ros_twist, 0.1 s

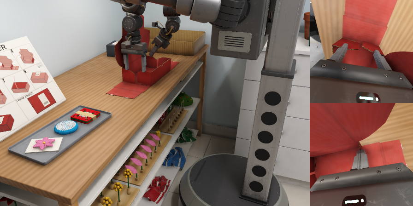R 529 -122 843, 58 1 -81, 1 -100 0, 0. L 494 123 844, -1 0 -100, 100 1 -1, 79. Base. Camera -151 1227 1283, 40 -81 -44, -90 -44 -1

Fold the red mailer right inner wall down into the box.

right_twist: {linear: {x: 0.003, y: -0.032, z: 0.071}, angular: {x: 0.02, y: 0.15, z: 0.00}}
right_gripper: {position: 0.005}
left_twist: {linear: {x: 0.010, y: 0.004, z: -0.001}, angular: {x: 0.00, y: 0.00, z: 0.00}}
left_gripper: {position: 0.080}
cmd_vel: {linear: {x: 0.000, y: 0.000}, angular: {z: 0.00}}
